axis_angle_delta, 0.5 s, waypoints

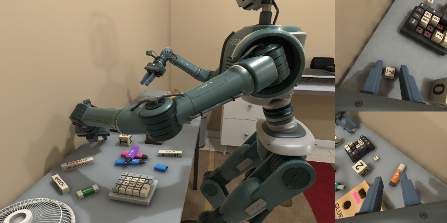R 535 -265 150, 43 63 -64, 82 -57 0, 29. L 601 131 23, 15 -69 -71, -97 -22 1, 29. Base. Camera 183 864 426, 19 -92 -35, -98 -20 0

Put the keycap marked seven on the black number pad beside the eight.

left position: 0.0 0.0 0.0; gripper: 1.0
